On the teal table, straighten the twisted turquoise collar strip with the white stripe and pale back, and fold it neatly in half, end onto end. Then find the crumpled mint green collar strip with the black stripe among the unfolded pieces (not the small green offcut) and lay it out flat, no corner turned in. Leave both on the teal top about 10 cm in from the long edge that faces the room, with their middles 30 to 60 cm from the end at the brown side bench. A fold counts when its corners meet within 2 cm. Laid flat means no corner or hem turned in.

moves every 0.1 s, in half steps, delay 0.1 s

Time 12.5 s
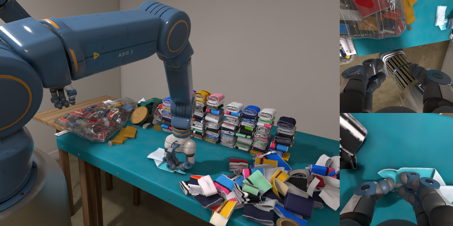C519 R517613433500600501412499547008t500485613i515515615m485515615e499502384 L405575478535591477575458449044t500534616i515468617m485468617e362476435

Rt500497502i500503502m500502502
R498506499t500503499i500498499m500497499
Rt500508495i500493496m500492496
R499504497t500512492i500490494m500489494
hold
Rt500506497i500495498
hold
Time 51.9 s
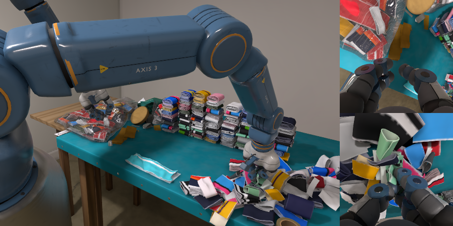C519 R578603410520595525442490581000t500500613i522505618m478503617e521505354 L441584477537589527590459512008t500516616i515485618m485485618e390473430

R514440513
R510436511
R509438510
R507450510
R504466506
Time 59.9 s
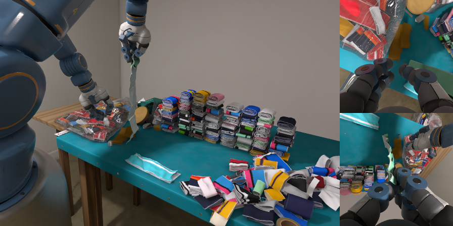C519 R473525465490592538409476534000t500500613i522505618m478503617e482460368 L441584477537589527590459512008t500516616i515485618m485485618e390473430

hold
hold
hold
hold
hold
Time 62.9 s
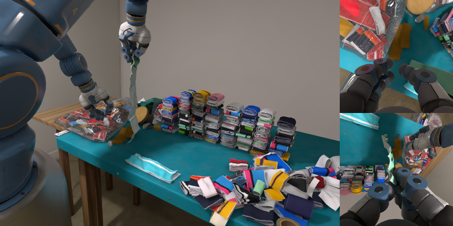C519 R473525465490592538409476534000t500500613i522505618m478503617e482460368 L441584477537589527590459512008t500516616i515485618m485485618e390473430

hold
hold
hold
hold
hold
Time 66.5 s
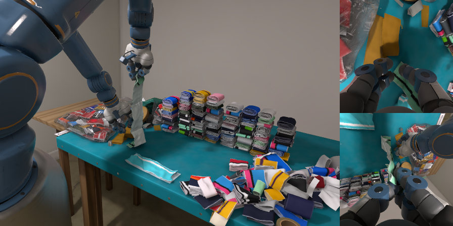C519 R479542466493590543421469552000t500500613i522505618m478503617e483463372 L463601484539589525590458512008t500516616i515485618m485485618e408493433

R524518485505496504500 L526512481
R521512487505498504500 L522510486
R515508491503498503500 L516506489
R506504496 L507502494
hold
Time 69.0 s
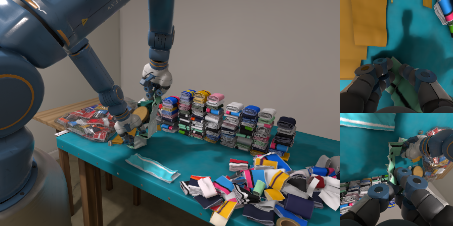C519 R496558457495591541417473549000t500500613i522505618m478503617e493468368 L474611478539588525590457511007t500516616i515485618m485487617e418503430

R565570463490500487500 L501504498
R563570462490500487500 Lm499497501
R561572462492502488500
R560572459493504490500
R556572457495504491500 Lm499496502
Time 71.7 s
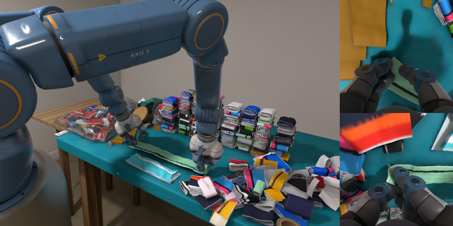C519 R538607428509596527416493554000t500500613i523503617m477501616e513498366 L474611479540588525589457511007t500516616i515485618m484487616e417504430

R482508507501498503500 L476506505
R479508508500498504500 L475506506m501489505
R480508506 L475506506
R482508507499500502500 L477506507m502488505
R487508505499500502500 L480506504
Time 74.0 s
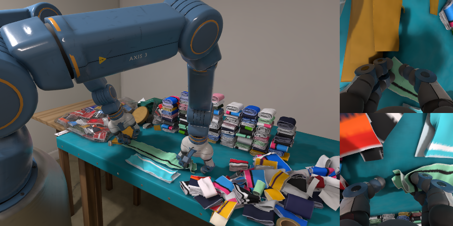C519 R531611431505596526416490553045t500468616i514536617m487536617e512500369 L467611481540588525589456512008t500516616i515485618m485486617e411502434

hold
Ri501497500m499497500
Rm499498500
hold
hold
Lm502483506
hold
R499500502
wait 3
R497494501504498506500
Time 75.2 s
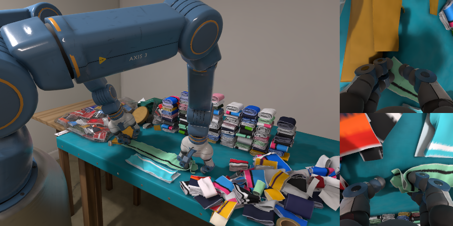C519 R531611431505596526416490553040t500468616i515531617m485531617e512500369 L467611481540588525589456512008t500516616i515485618m485485617e411502434

R497486503508496512500
R499478502512494518500
R497472503515492524500
R492476508513494521500
R486486511509496515500
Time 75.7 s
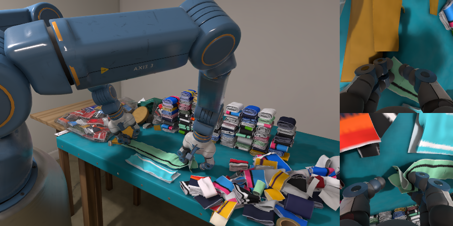C519 R530606432491593534416474548040t500468616i515531617m485531617e519503358 L467611481540588525589456512008t500516616i515485618m485485617e411502434

R478496514
R476504515 Lm502483506
R481512513
R490520509
R495522502
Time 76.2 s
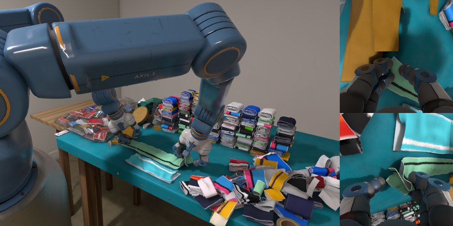C519 R525606435484591538417467545040t500468616i515531617m485531617e520506357 L467611481540588525589456512008t500516616i515485618m485485617e411502434

R497522501
R497518501
R497512501
R497508501
hold
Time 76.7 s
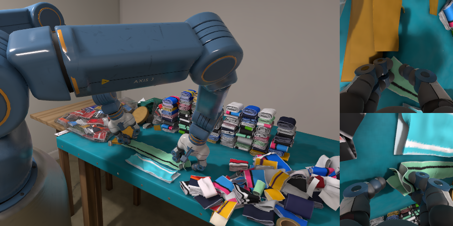C519 R525610435484591538417467545039t500469615i515531617m485531617e520509359 L467611481540588525589456512008t500516616i515485618m485485617e411502434

Rt500498501
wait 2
R497498503t500497502
R497486503
R494474504
R491466505502500501500t500500499
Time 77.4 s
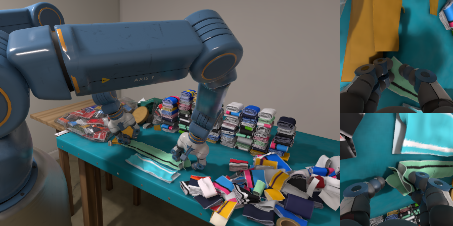C519 R524608436484591537417467545041t500467617i515531617m485531617e520508359 L467611481540588525589456512008t500516616i515485618m485485617e411502434

R484478512t500501499 Lm501484506
R475494517
R471506520
R474510519
R482516512
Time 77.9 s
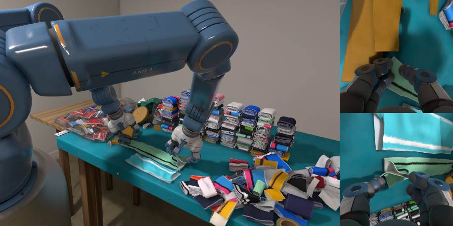C519 R518605440484591538417466545041t500468616i515531617m485531617e518504361 L467611481540588525589456512008t500516616i515485618m485486618e411502434

R490520507
R495518506 Lm502483506
R497514503
hold
hold
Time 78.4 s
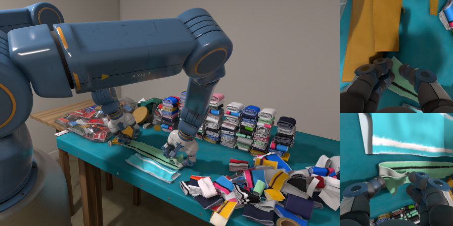C519 R516610441484591538417467545041t500468616i515531617m485531617e517507365 L467611481540588525589456512008t500516616i515485618m485486618e411502434

hold
Lm502482505
hold
R499494502
R500486500
R500474500498500499500
R499468502
R490476509
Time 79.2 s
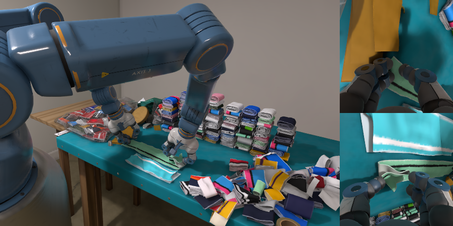C519 R516606441484591538417467545041t500468616i515531617m485531617e516505364 L467611481540588525589456512008t500516616i515485618m485486617e411502434

R481488513
R481504513 Lm501483505
R488514508
R494520504
R497520503
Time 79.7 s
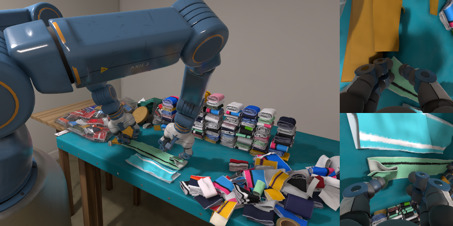C519 R513605443484591537417467546041t500468616i515531617m485531617e514503367 L467611481540588525589456512008t500516616i515485618m485485617e411502434

R497516501
R499512502
R499508502 Lm501483506
hold
hold
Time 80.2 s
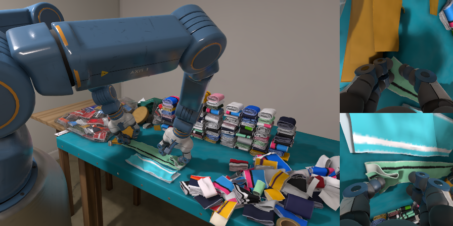C519 R512609444484591537417467545041t500468616i515531617m485531617e514506368 L467611481540588525589456512008t500516616i515485618m485485617e411502434

hold
R506500496
R512500492
R518500488
R524500486501500498500
R524504485
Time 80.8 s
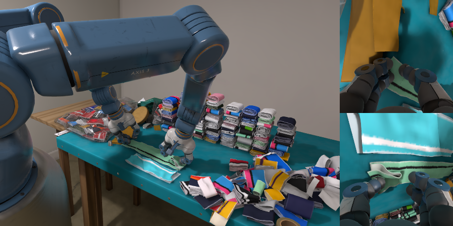C519 R515609442484591537417467545041t500468616i515531617m485531617e515506366 L467611481540588525589456512008t500516616i515485618m485485617e411502434

R523506484
R524508485
R524508485 Lm502484506
R525506483
R528504482
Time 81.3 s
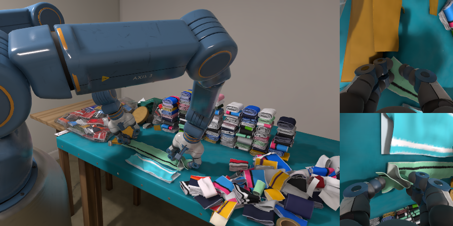C519 R521610438485591538417468545039t500469615i515531617m485531617e518508361 L467611481540588525589456512008t500516616i515485618m485485617e411502434

R530504481t500498501
R530504481t500497501
R529504480
R528504482
R524504485t500495502
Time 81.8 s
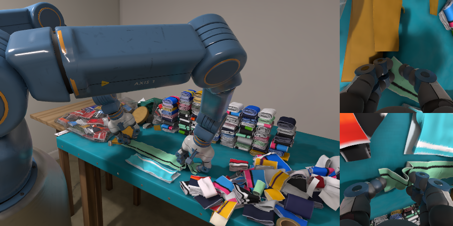C519 R529610433485591538417468545038t500470615i515531617m485531617e521510356 L467611481540588525589456512008t500516616i515485618m485486617e411502434

R517504490
R510504493
Rt500494502
Lm501483506
Rt500494502
R501504498498500499500t500500501i500497500m500497500
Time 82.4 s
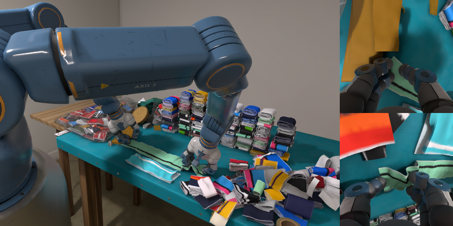C519 R533610430485591538417468545039t500470616i515531617m485531617e523511354 L467611481540588525589456512008t500516616i515485618m485486618e411502434

R500504500495502496500t500504500i500495500m500495500
R499504502491504490500t500505500i500495500m500495500
R496500505489504486500t500505500i500495500m500495500
R495496506489504484500t500502500m500497500
R496496509493504490500t500507497i500494498m500494498
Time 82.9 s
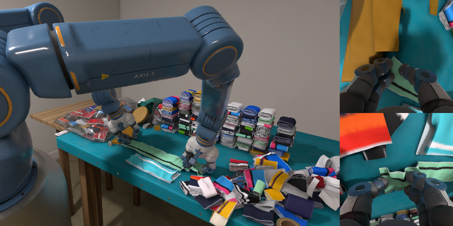C519 R533610431494595532416478549029t500475616i515526618m485526617e519507359 L467611481540588525589456512008t500516616i515485618m485486618e411502434

R494502508498502499500t500501500i500498500m500498500
R494510504507498510500t500504499i500497499m500497499
R497512503512494518500t500507497i500494498m500494498 Lm502483505
R502508501512494518500t500499501i500500501m500500501
R500508500510496513500t500496502i500501501m500501501
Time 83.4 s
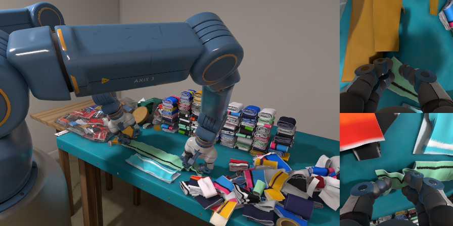C519 R532612432488593535417471547017t500481614i515521616m485520616e520509359 L467611481540588525589456512008t500516616i515485618m485486618e411502434

R497506501506498507500t500493503
Rt500493503
Rt500492503
Rt500491503
Rt500491504
R503508497t500490504 Lm501483506
R509508495t500490504
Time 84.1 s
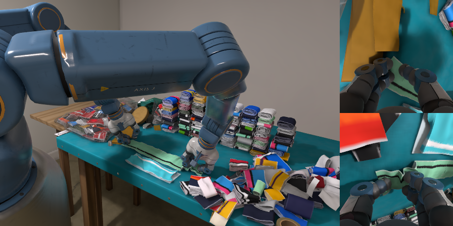C519 R532611432483591538418466545020t500479614i515522617m485522617e522513354 L467611481540588525589456512008t500516616i515485618m485485617e411502434

R516510489t500489504
R520510485
R523510482t500488505
R523510482t500487505 Lm501483505
R523510482
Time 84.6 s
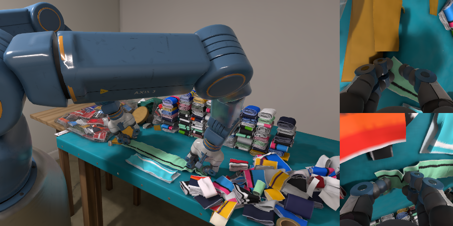C519 R536611429483591539418466545021t500479615i515522617m485522617e523514352 L467611481540588525589456512008t500516616i515485618m485485618e411502434

R523510482t500486505
R518512484
R514512489t500486504
Rt500485504
hold
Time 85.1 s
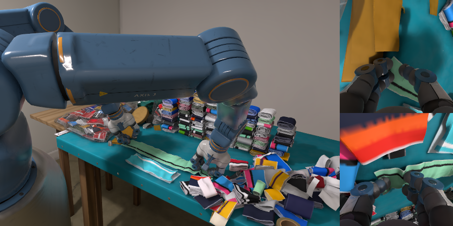C519 R540611427483591539417466545022t500478616i515522617m485522617e524515349 L467611481540588525589456512008t500516616i515485618m485485617e411502434

Lm500483506
Rt500484504
R505514494
R508514492
R509514491t500484504 L495510502
R512514488
R515514487t500484504 L492510503m501484506
R516514488t500484504
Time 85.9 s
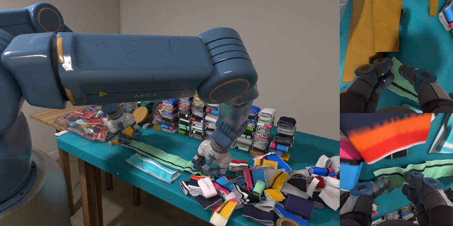C519 R541611426483591539417466545023t500477616i515522617m485522617e525515349 L467611481540588525589456512008t500516616i515485618m484485617e411502434

R515514487 L492510503
R514514489t500483504
R511514490
L495510502
Lm503482505
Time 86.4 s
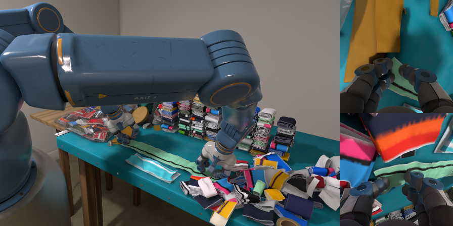C519 R544611424483591539417466545024t500476616i515523617m485522617e525516347 L466611481540588525589456512008t500516616i515485618m484486618e411502435

hold
Rt500484503
hold
R504516495494500499500
R504516495488500497500
R502518496479502493500
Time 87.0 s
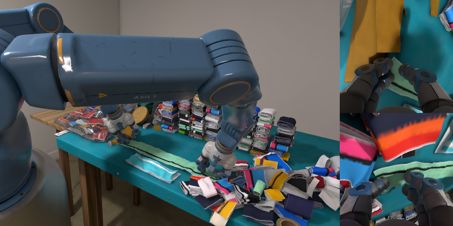C519 R544611424484592537417467546024t500475615i515523617m485522617e525516348 L466611481540588525589456512008t500516616i515485618m484485617e411502435

R501522498469504491500t500485504
R500522500464504488500 Lm503483506
R499522497462504487500
R499522497464504486500t500486504
R499518497469504482500
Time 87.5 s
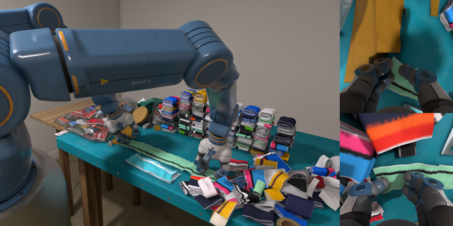C519 R543612426495599510416491554026t500474616i515523617m485522617e518513364 L466611481540588525589456512008t500516616i515485618m485485617e411502435

R498514495471502476500t500487504
R497510497475502473500t500489503
R499506497479500473500t500494502
R502504496484500477500t500508498
R502506496489500484500t500512497i501501501m501501501
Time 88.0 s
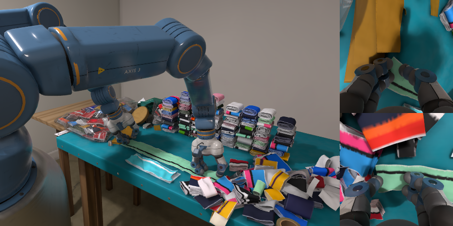C519 R542612426518598488419521554036t500463620i514522617m484522617e507511378 L466611481540588525589456512008t500516616i515485618m485485617e411502435

hold
Rt500507498i501501501m501502501
hold
Rt500502499
L502500501500500500500
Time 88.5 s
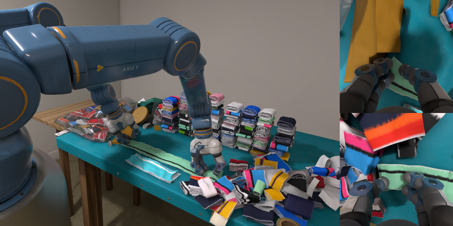C519 R542612427522596485420526554024t500475617i515522617m485522617e504510381 L466611481540588525589456512008t500516616i515485618m485485617e411502435

hold
Ri501502501m501503501 Lm503485505
Lm503487504
L495508502t500501500
R499508497 L495510502t500507500i500494500m502481502
R496508498 L492514503t500512500i500489500m502474501
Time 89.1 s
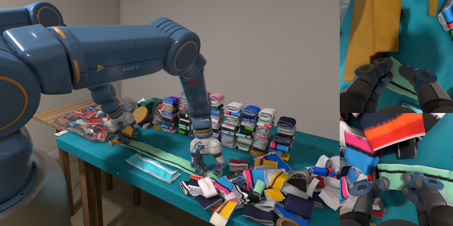C519 R542612427522596485420526554023t500476616i515522617m485522617e504510381 L467610481540588525589456512010t500516616i515485618m485482619e411502434

R493500501m501503501 L495512502t500515500i500486500m502468499
R490490502 L497510503501500503500t500511500i500488500m502467500
R491474505498500499500 L497508501m501468500
R496460505m499500500 L497510501m501470500
R484464497i500499500m499499500 L496504500m500473500
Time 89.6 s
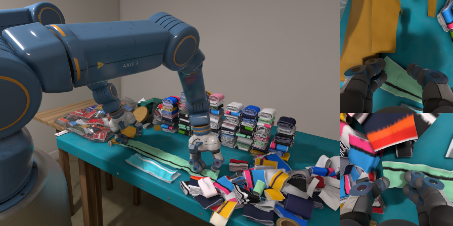C519 R541608427522596484420527553025t500476616i516523618m486524618e503508381 L468610482540588525589456512038t500531616i515471617m487470615e412502434

R464476488501500503500 L496494500m499476501
R449484482m500499500 L498476499m498480502
R442488478503500503500 L498458499m498486502
R438490477503500503500i499500500 L492438492m498502502
R441490476502500505500 L483422479m499517501
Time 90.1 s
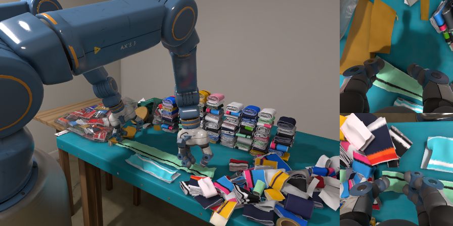C519 R528602423520597486419525554024t500476616i516523618m485523618e501495380 L468603482539589525589457512051t500532616i515469617m486448617e412497432

R450492480 L475416473m499520500
R461496485501500503500 L473416473m500516499
R477498492 L477430477
R493498497 L484448482
L490470489m500503500
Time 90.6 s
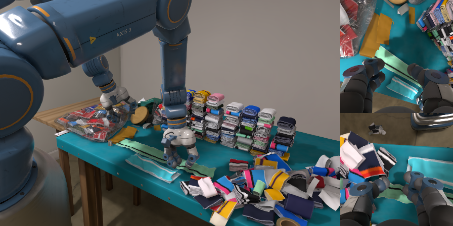C519 R518601419518598487419522554024t500476616i515523618m485523618e498487379 L461582475540588525589457512041t500532616i515469617m485467617e406476425

L495488496
hold
hold
R492506503t500503500i500496500m500496500
R484514506501500498500t500503499i500496499m500497499
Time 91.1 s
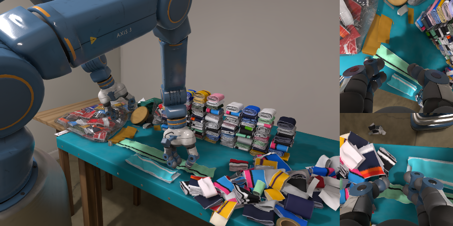C519 R518601419518598487419522554024t500476616i515523618m485523618e498487379 L461579474539588525589457512040t500532616i515469617m485469618e405472423

R476520509500500496500t500502500i500497500m500497500
R473526512t500504499i500497499m500497499
R484528506499500497500t500507497i500494497m500494497
R496526498t500501500i501500500m500499500
R504520495t500498501i500501501
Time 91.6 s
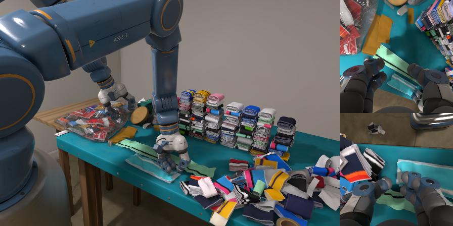C519 R513608421520597486419524554012t500482614i515517616m485518616e494491384 L461579474539588525589457512040t500532616i515469617m485470618e405472423

R510516493
R510512493t500498501
R507508494i500501500
R504506495
R503506497
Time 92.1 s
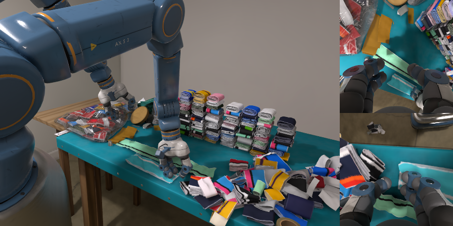C519 R515611420520597487419524554016t500480616i515518617m485519617e495495385 L461579474539588525589457512040t500532616i515469617m485470618e405472423

R503506497
hold
Rm500502501
Ri500502501
Rm499502501
R504500495
R505492494498500499500
R506478496i500502501
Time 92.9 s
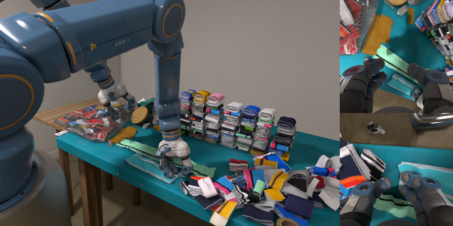C519 R515611420520597487419524554017t500480616i515519617m485519617e496495384 L461579474539588525589457512040t500532616i515469617m485470618e405472423

R509462500
R519458506i500499500
R535464511i500499500m500499500
R551482518
R564500524
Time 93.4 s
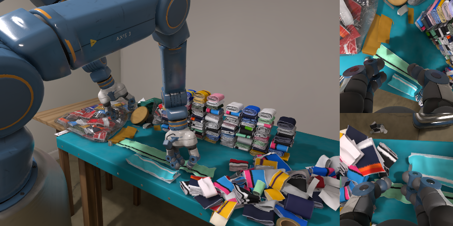C519 R522602421520597486419524554017t500480616i515519618m484519618e497490381 L461579474539588525589457512040t500532616i515469617m485470618e405472423

R568510524
R565510522
R553506519
R537504514
R519502506
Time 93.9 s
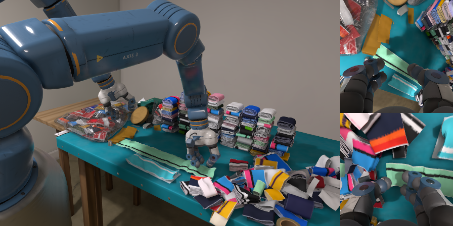C519 R538604428520597486419524554017t500480616i515519618m484519618e503502380 L461579474539588525589457512040t500532616i515469617m485470618e405472423

hold
hold
R497510501
R497520503
R495526502
